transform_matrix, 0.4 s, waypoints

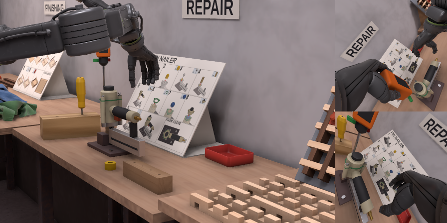R 513 -204 220, 0 0 -100, 89 46 0, 52, tips 13 7 105, 18 72 106, 3 72 105, -10 72 102, -23 73 92. L 492 -27 348, 0 1 -100, -92 39 1, 35, tips 11 -14 104, 18 -62 105, 4 -62 105, -10 -63 102, -23 -57 92. Base. Camera -239 -1509 422, 53 82 -19, 84 -54 0
right matrix: -0.465 0.885 0.000 0.513 0.885 0.465 0.001 -0.204 0.001 0.000 -1.000 0.220; gripper: 0.052; thumb: 0.013 0.007 0.105; index: 0.018 0.072 0.106; middle: 0.003 0.072 0.105; ring: -0.010 0.072 0.102; little: -0.023 0.073 0.092
left matrix: -0.393 -0.920 -0.004 0.492 -0.920 0.393 0.008 -0.027 -0.005 0.007 -1.000 0.348; gripper: 0.035; thumb: 0.011 -0.014 0.104; index: 0.018 -0.062 0.105; middle: 0.004 -0.062 0.105; ring: -0.010 -0.063 0.102; little: -0.023 -0.057 0.092
base: 0.000 0.000 0.000

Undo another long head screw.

right matrix: -0.465 0.885 -0.001 0.513 0.885 0.465 0.001 -0.204 0.001 0.000 -1.000 0.219; thumb: 0.012 0.007 0.105; middle: 0.003 0.071 0.105
left matrix: -0.393 -0.919 -0.009 0.492 -0.919 0.393 0.010 -0.027 -0.006 0.012 -1.000 0.341; gripper: 0.021; thumb: 0.017 -0.059 0.084; index: 0.017 -0.035 0.096; middle: 0.004 -0.047 0.101; ring: -0.010 -0.055 0.100; little: -0.023 -0.056 0.092
